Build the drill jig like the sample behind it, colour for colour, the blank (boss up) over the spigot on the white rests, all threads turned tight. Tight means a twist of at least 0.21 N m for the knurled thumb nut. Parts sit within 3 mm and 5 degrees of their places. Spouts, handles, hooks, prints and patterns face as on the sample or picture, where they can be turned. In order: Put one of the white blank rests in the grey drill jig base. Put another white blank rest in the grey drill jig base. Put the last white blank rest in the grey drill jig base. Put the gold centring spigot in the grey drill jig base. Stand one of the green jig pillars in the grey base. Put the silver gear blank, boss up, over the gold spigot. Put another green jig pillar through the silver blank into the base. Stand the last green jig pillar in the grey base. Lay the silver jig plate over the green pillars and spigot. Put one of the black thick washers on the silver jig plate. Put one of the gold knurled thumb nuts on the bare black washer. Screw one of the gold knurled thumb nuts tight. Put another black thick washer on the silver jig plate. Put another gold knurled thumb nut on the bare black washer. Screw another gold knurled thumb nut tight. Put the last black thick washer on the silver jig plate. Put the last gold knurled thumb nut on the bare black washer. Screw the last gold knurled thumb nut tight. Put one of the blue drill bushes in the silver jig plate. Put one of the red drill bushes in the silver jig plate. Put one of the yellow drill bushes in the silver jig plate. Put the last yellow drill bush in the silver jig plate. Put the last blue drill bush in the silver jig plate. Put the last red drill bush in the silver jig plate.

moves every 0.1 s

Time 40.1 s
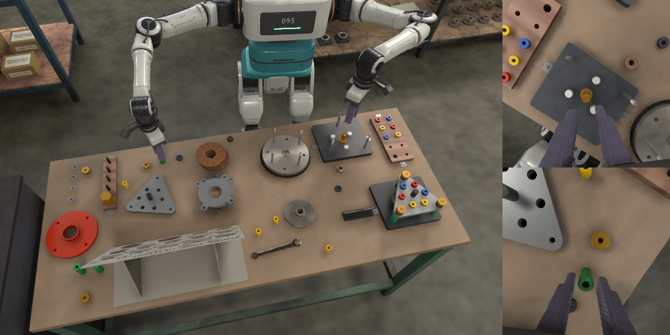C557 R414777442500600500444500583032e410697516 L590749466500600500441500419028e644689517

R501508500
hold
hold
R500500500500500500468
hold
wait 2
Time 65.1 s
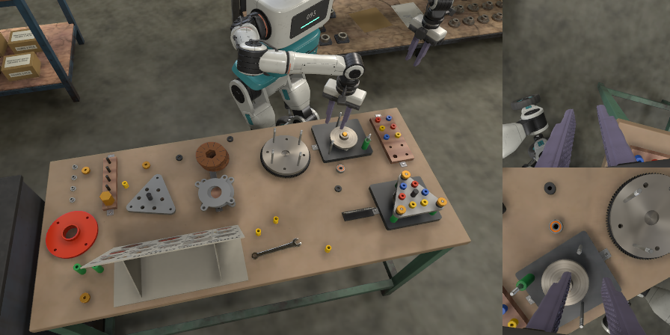C557 R573749458500600500413500550044e500676460 L664749540500600500556501417033e660692616

R499500500 B500500453
B500500449
B500500444
B500500439
L500500499 B500500435
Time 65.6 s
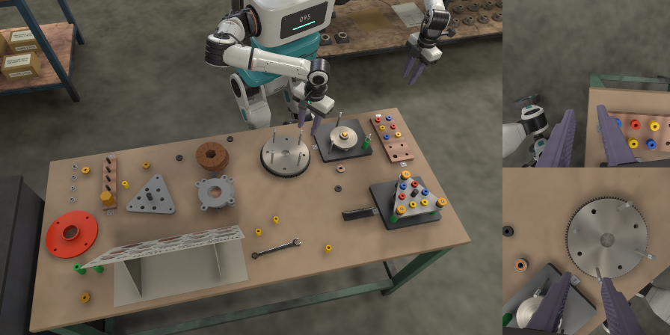C557 R546749452500600500426500567044e476676469 L653749513500600501537501407033e665692589

B500500432
B500500429
R499500500 B500500426
B500500424
B500500422
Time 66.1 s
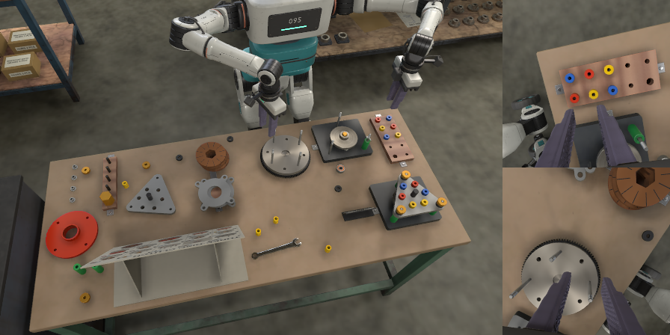C557 R510749453500600500447500585044e448676488 L629749481500600501510501401033e662692552

B500500419
B500500417
B500500416
L499499500499500500500 B500500416
B500500415
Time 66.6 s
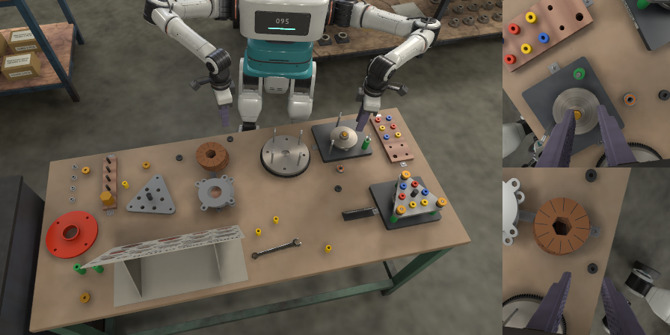C557 R471749466500600500477500597044e423676518 L593749455500600500478500402033e647692512

L500500500 B500500415
B500500415
B500500415
B500500416
B500500418
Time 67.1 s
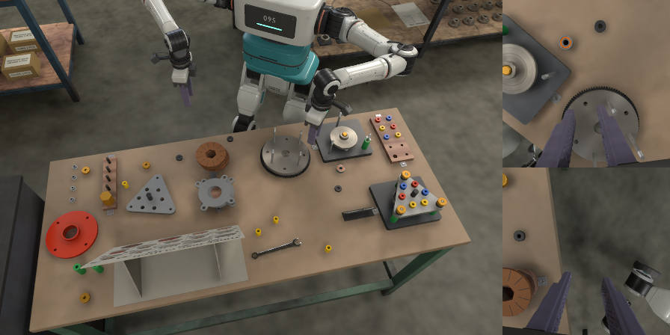C557 R438749491500600500509500600044e409676556 L550749442500600500448500414033e619692479

B500500420
B500500422
B500500424
B500500427
B500500430
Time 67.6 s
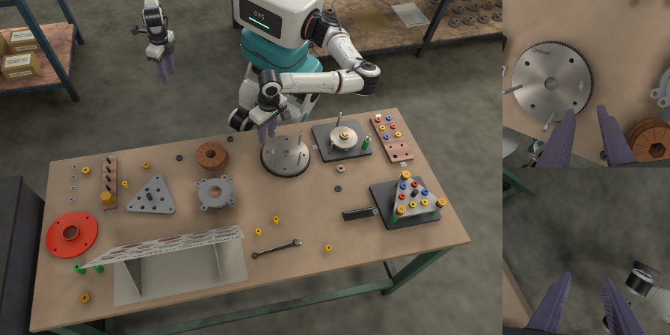C557 R416749521500600500537500593044e407676593 L509749442500600500426500433033e586692457

B500500433
B500500436
B500500440
R500500499 L501500500 B500500445
B500500450
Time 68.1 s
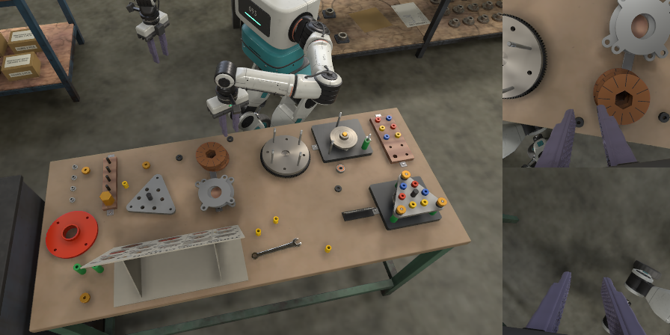C557 R405749549500600500557500582044e414676621 L479749451500600500413500452033e555692448

B500500454
B500500458
B500500463
B500500469
L501500499 B500500474
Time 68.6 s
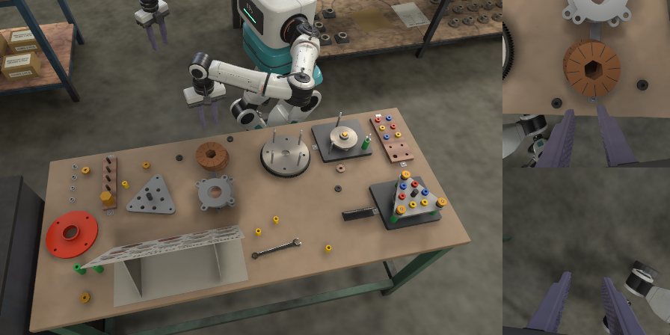C557 R402749567500600500568500573044e421676639 L461749460500600500407500465033e535692445

B500500480
R500500499 B500500485
B500500491
B500500496
B503500499
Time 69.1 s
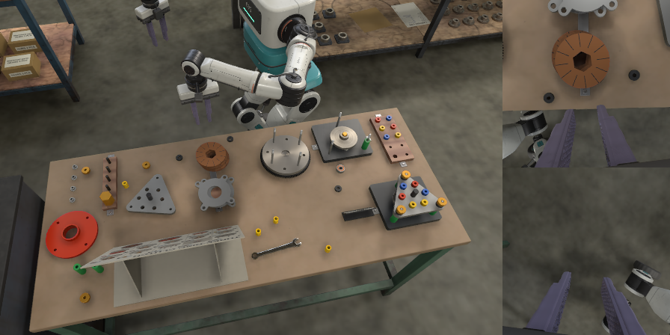C557 R402749572500600500571500570044e424676644 L456749462500600500405500468033e529692445

B510500500
B518500501
R499501499 L499501499 B526500501
B533500502
B539500502
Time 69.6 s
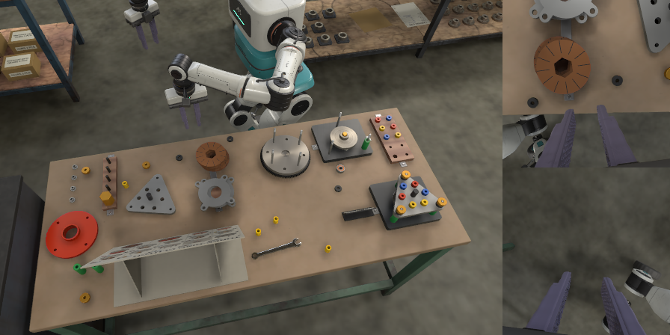C557 R390749566500600500571500570044e414676639 L445749456500600500405500468033e519692441

B545500502
B551500502
B556500502
B561500502
B564500503
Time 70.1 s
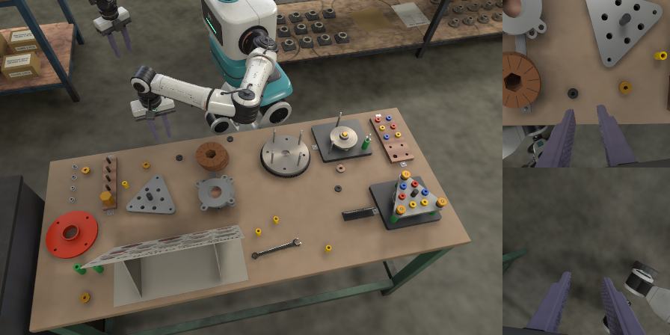C557 R363749552500600500571500571044e388676626 L419749443500600500406500467033e494692429

B567500503
B569501503
B571501503
B571500503
B571500503
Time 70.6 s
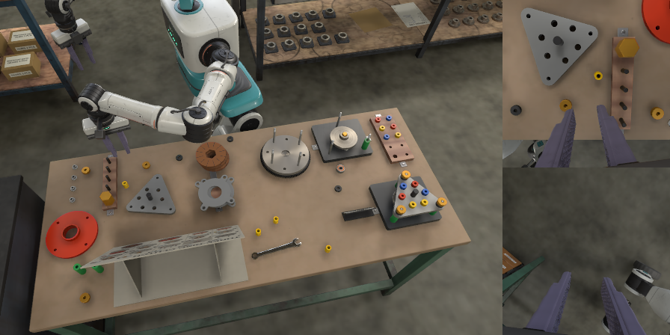C557 R328749534500600500570500572044e353676608 L385749425500600500406500466033e462692412

B569500503
B567500503
B565500503
B561500503
B557500503
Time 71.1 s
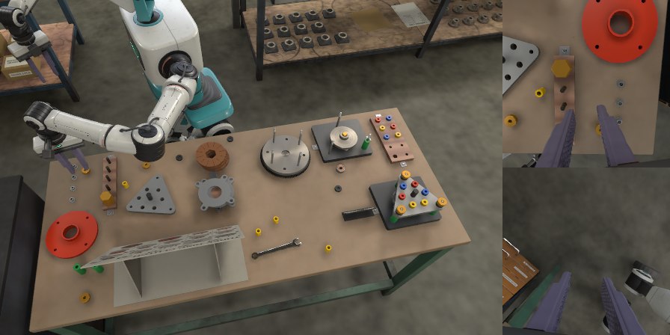C557 R296749516500600500569500573044e319676590 L355749409500600500406500465033e431692396

B552500502
B546500502
B539500502
B533501501
B526501501
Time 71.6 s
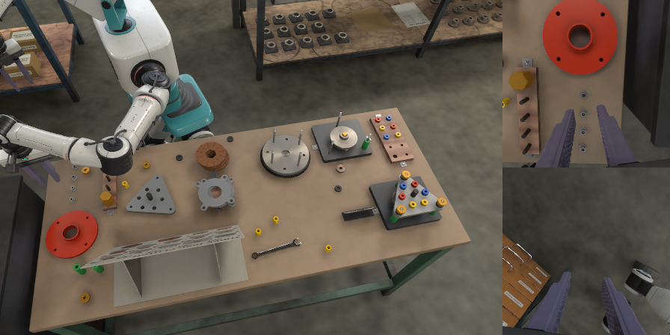C557 R277749505500600500568500573044e297676579 L336749398500600500407500464033e410692385

B519500501
B512499501
hold
hold
hold
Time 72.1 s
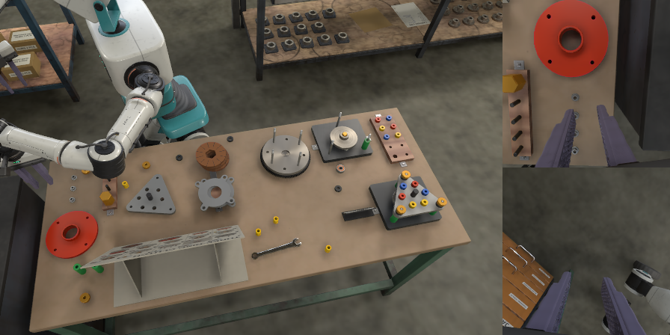C557 R273749503500600500568500573044e292676576 L332749396500600500407500464033e405692382

hold
hold
L503500494500498500500
L508500485500495500500
L513501474500491500500
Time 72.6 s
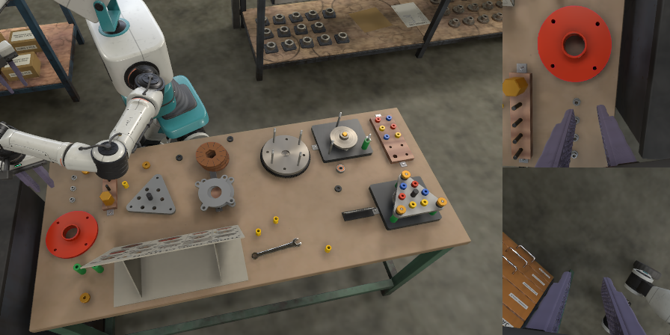C557 R273749503500600500568500573044e292676576 L334749392500600500409500459033e407693382

L518502464500488500500
L521502458500486500500
L523502456500485500500
L523502456500485500500
L523502455499485500500
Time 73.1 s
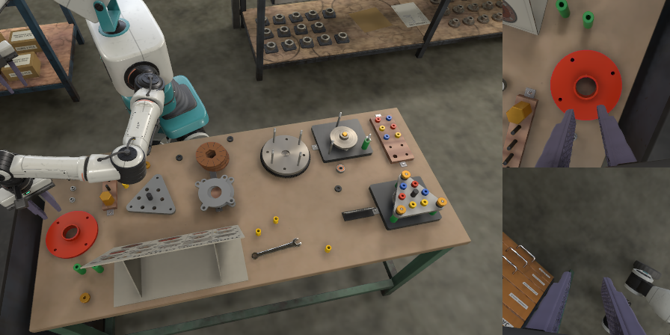C557 R273749503500600500568500573044e292676576 L346750369500600501423500436033e419696381

L523502455499485500500
L523502455499485500500e510500500
L522502456499485500500e506499500
L521503456499485500500e503499500
L520510461500485500500
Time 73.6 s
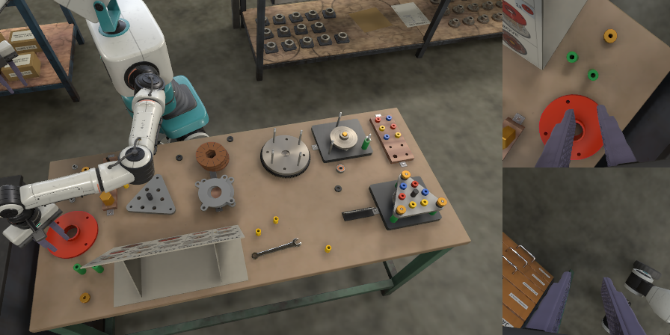C557 R273749503500600500568500573044e292676576 L359752345499600500444500417033e424697381

L517518468499484500500
L511528478499484499500
L506533487499486500500
L503529494499490500500
L501520498500494500500
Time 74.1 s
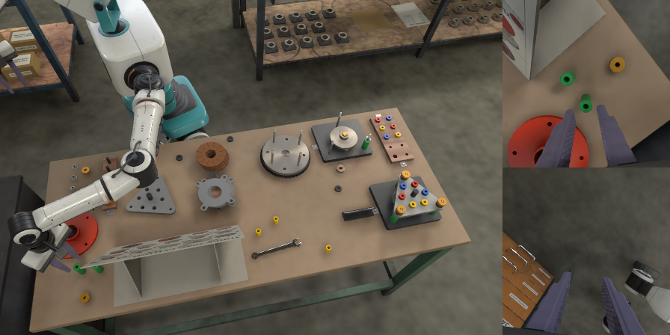C557 R273749503500600500568500573044e292676576 L364767336500600500466500406033e424701380

L500509500
hold
L500500500
hold
L500501500
L500507500
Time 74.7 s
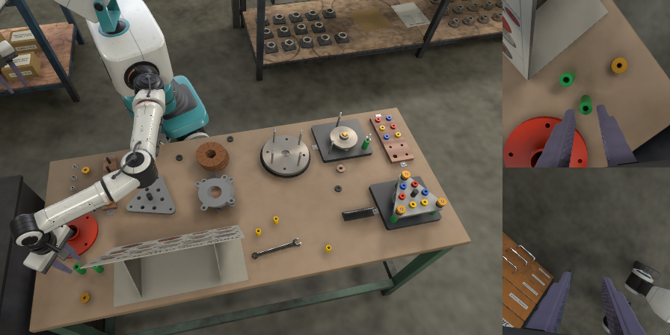C557 R273749503500600500568500573044e292676576 L364768336500600500467500406033e424702380

L500514500
L501518500
L500518500
L500517500
L500514500
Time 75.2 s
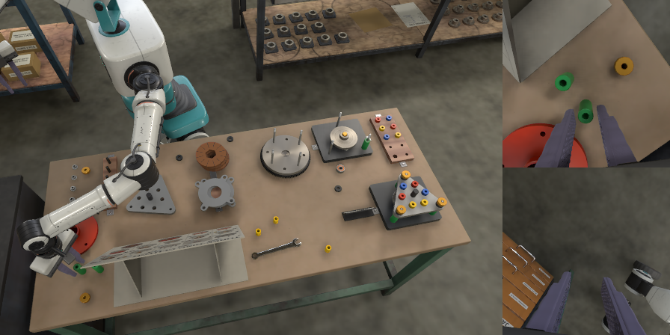C557 R273749503500600500568500573044e292676576 L364777336500600500467500406033e424704380

L500508499
hold
hold
L500500501500500500468
hold
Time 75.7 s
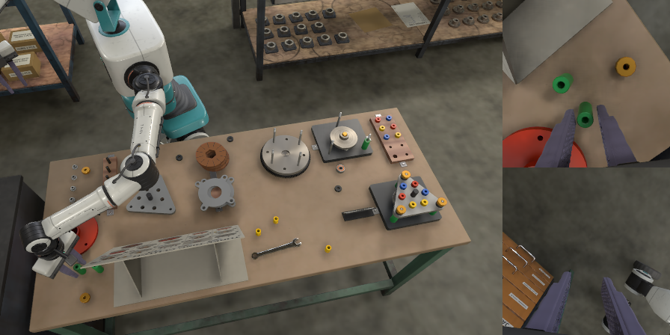C557 R273749503500600500568500573044e292676576 L364779336500600500467500406033e424705380

hold
hold
hold
hold
hold
hold
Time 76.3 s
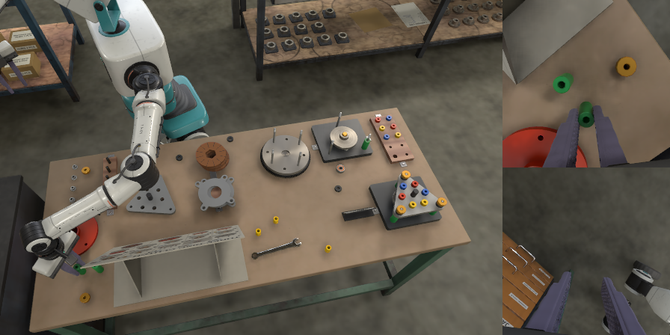C557 R273749503500600500568500573044e292676576 L364779336500600500467500406021e424705380

hold
hold
L500493499
L500484499
L500472500
L500461501
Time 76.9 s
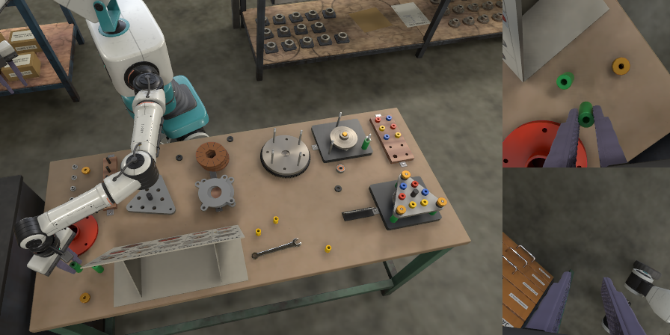C557 R273749503500600500568500573044e292676576 L364770336500600500467500406021e424703380

L500455502
L499453504
L499453509
L498456515e500485502
L497467523
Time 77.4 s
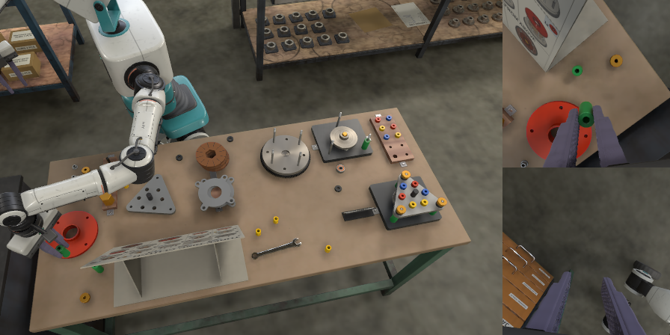C557 R273749503500600500568500573044e292676576 L363746341499600500467500406021e424697381

L496478530
L496489534
L495496536
L497500530
L498501519
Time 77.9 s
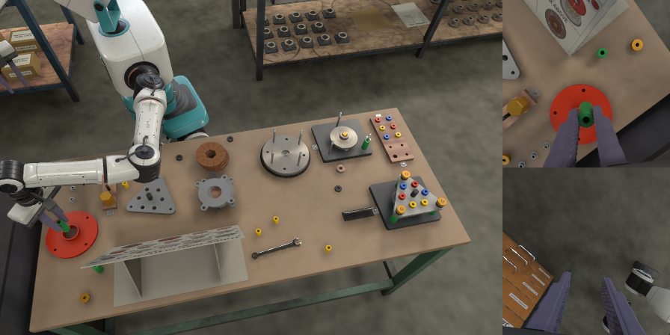C557 R273749503500600500568500573044e292676576 L361741358500600499467499406021e429696381

L499501509
L499501503500500500500
hold
hold
hold
B500500503
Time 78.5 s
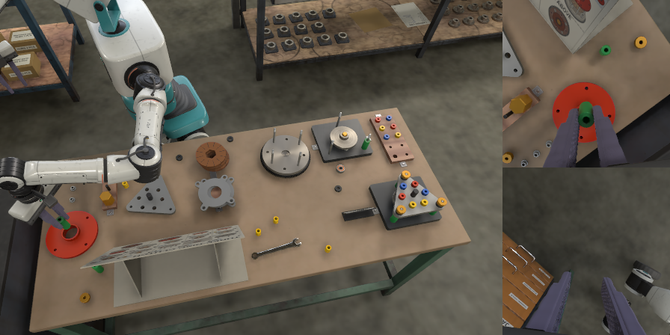C557 R273749503500600500568500573044e292676576 L361742359500600500467500406021e429696381

B500500509
B500500517
B500500524
R500500499 L501500499 B500500530
B500500536
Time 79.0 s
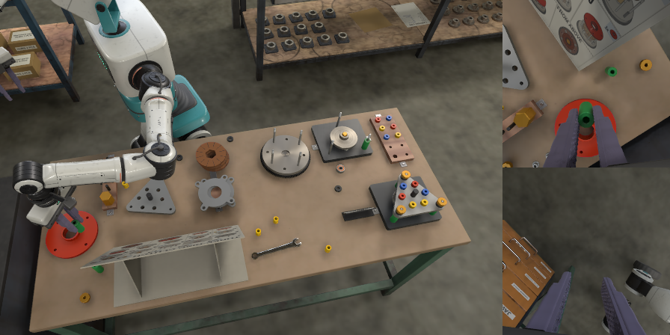C557 R275749492500600500562500579044e288676568 L374742356500600500475500403021e439696384

L501499500 B500500542
B500500548
L501500500 B500500554
R501500499 B500500559
B500500563
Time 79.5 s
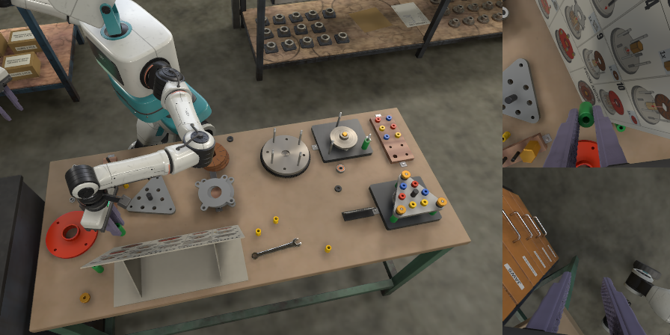C557 R282749467500600500545500589044e281676545 L407742354500600500495500400021e464696393

B500500567
L500500500500499500500 B500500571
B500500575
B500500578
B500500580
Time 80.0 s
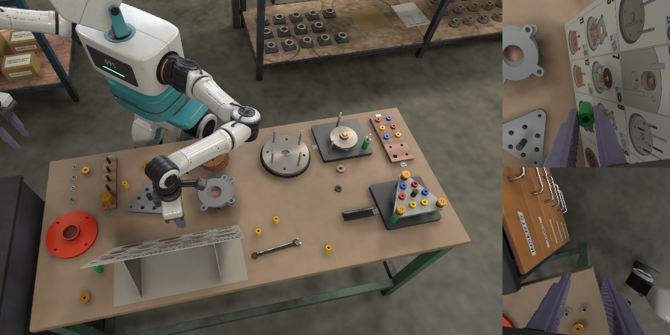C557 R301749436500600500518500598044e278676511 L453742362500600500524500403021e495697415

B500500582
L501499501 B500500583
B500500584
L500500500 B500500584
B500500583
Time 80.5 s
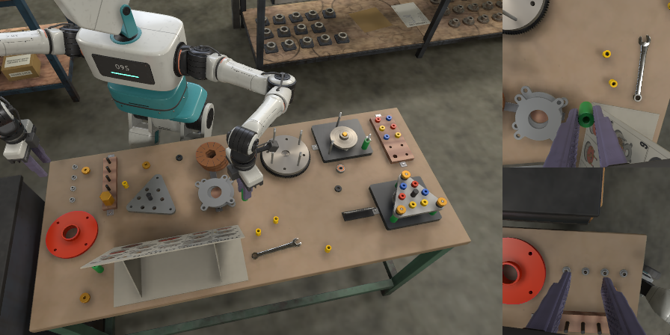C557 R332749408500600500486500599044e286676472 L499742386500600499554500416021e522697450

B500500582
B500500581
B500500579
B500500576
B500500573
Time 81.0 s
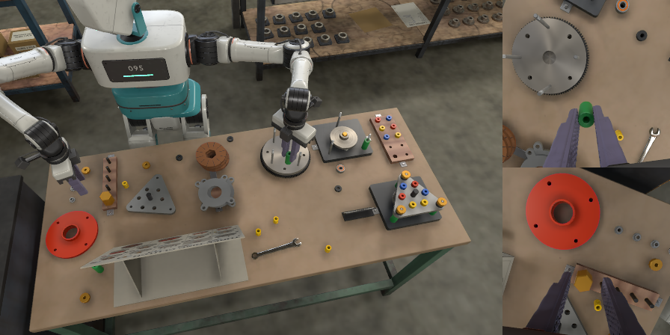C557 R367749393500600500457500590044e305676440 L533742422500600500576500435021e537697490

B500500569
B500500565
B500500560
B500500555
L499500499 B500500550
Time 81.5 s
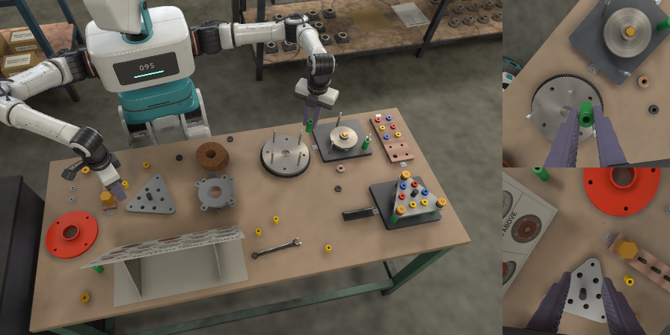C557 R397749388500600500437500578044e326676419 L552742455500600500589500455021e539697523

R499500500 B500500545
B500500539
B500500532
B500500525
L500499499 B500500519
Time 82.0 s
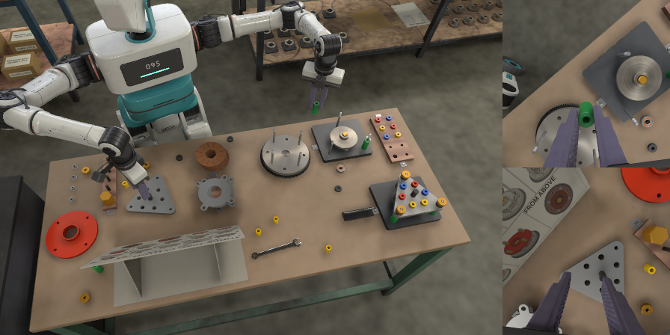C557 R413749389500600500428500569044e340676409 L559742474500600500594500467021e537697542

B500500512
R499500500 L499500499501501500500 B500500506
hold
L500500500500500500500
hold
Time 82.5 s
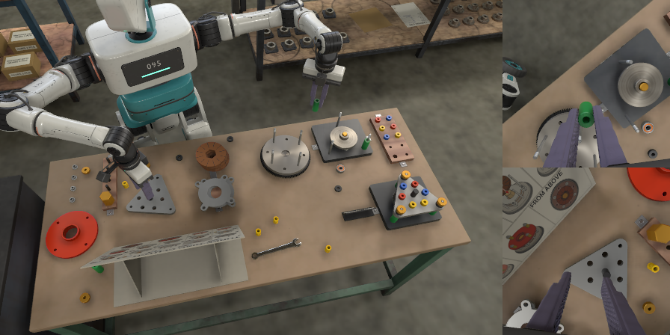C557 R415749389500600500427500568044e342676408 L559742476500600500595500467021e537696544

hold
hold
L506501501
L513501503
L524503506
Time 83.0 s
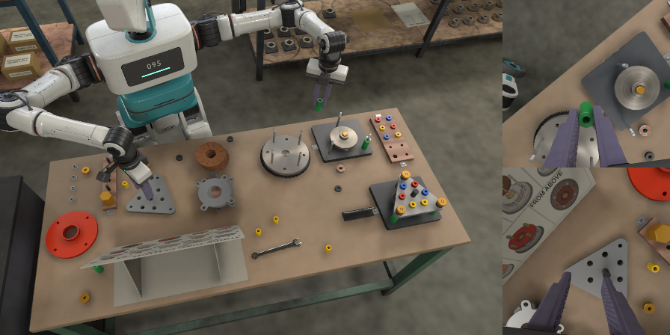C557 R415749389500600500427500568044e342676408 L563742477500600500595500467021e537696544

L534503508
L541505509
L542506509
L537509508
L530512506
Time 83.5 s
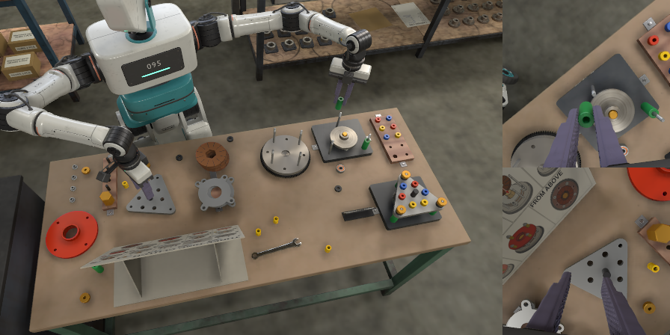C557 R415749389500600500427500568044e342676408 L583746482499600500595501468021e537696539

L518514504
L507512501
L502507500
L500502500
hold
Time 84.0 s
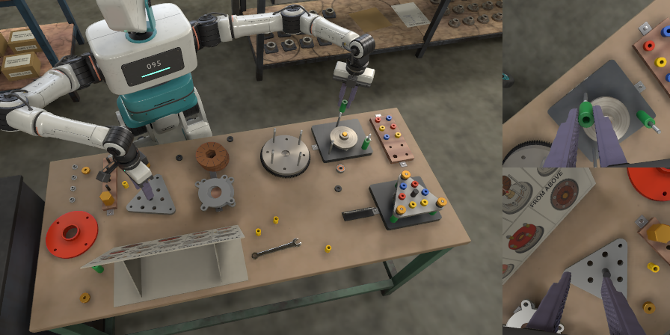C557 R415749389500600500427500568044e342676408 L587750483500600500595500467021e538697538

hold
L500504500
L500509500
L499510500
L499509500
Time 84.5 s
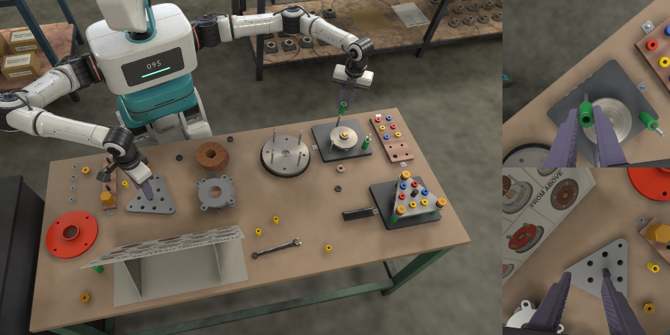C557 R415749389500600500427500568044e342676408 L586754483500600500595500467021e538698539

L500505500
hold
hold
hold
L500506500
L500512500
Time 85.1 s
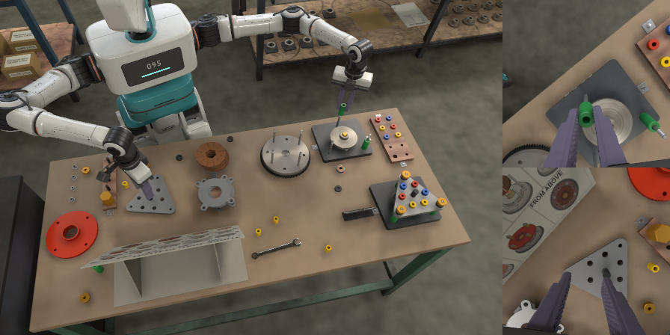C557 R415749389500600500427500568044e342676408 L587755483500600500595500468021e538699539

L500518501
L500522500
L500524500
L500524500
L500523500
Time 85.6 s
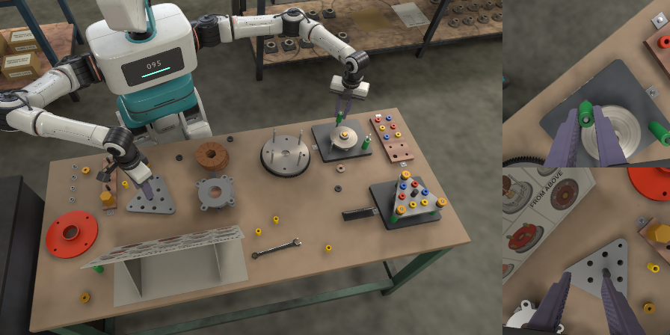C557 R415749389500600500427500568044e342676408 L587767483500600500595500468021e538703540

L500521500
L500516500
L500511500
L500505500
L500501500
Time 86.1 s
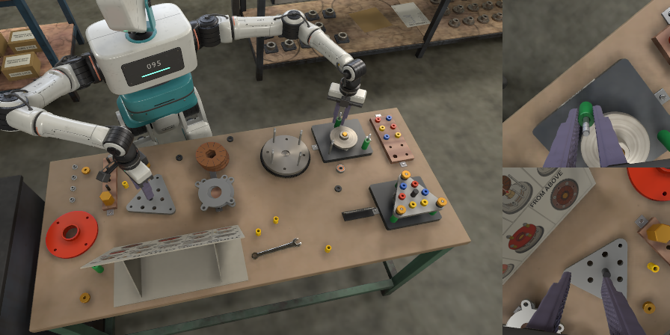C557 R415749389500600500427500568044e342676408 L587775483500600500595500468021e538705540

hold
hold
L500501500500500500510
L500501500500500500508
hold
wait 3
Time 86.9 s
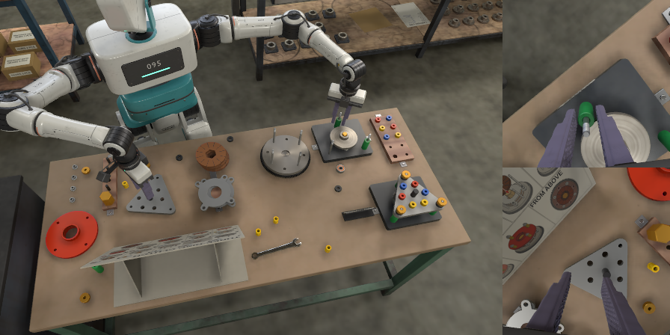C557 R415749389500600500427500568044e342676408 L587775483500600500595500468029e538705540

L500495500e500496499
L500487500e500492499
L500475500
L500462500
L497456501500496500500
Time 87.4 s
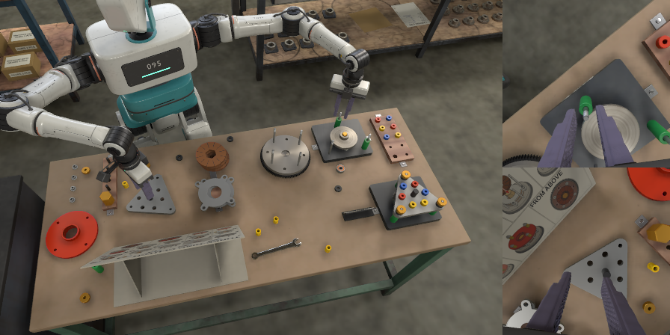C557 R415749389500600500427500568044e342676408 L586762483500600500595499468029e538701540

L491458502500489500500
L480468505500484501503
L467480509501482501500
L459489511501482500500
L454496511500483500500
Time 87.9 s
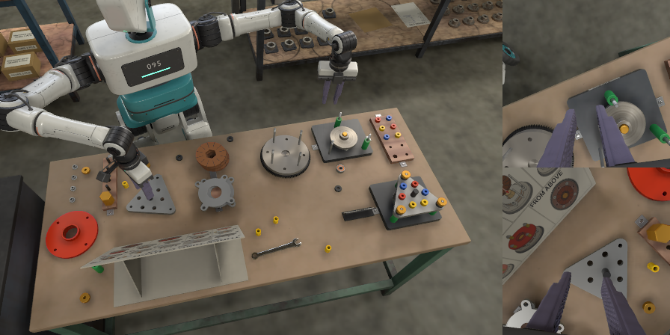C557 R415749389500600500427500568044e342676408 L571749487501600500600499498032e536700549

L459500510500486501500
L471501507500491501500
L483501504500495501500
hold
L498500500
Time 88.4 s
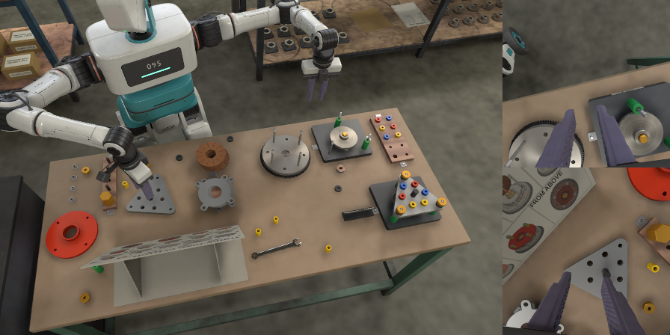C557 R415749389500600500427500568044e342676408 L560749490501600500599499511032e534702557

hold
hold
B500500498
B500500494
B500500488
B500500481
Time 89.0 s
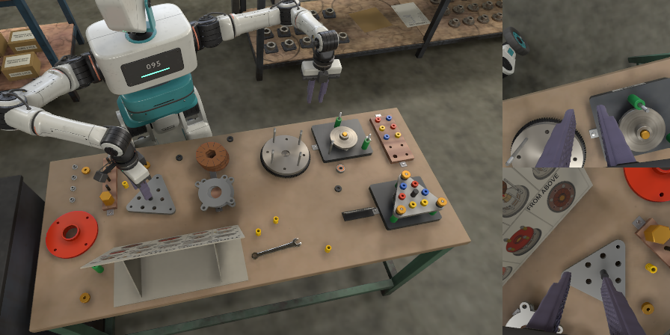C557 R413749389500600500428500570044e340676409 L559749487500600500600500509032e535702555

B500500474
R499500500 L500500499 B500500467
B500500461
B500500455
B500500450
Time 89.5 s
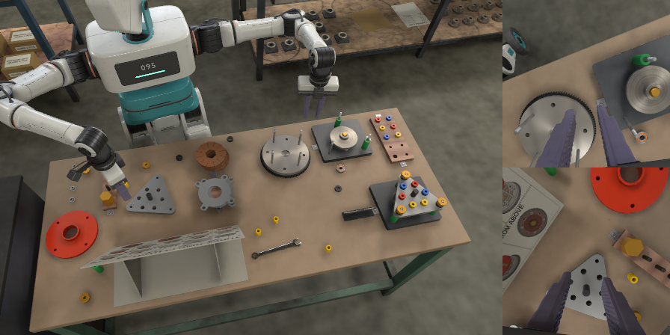C557 R395749388500600500438500578044e326676418 L554749466500600500600500495032e539702536

L499500499 B500500445
R499500500 B500500440
B500500435
B500500431
B500500428
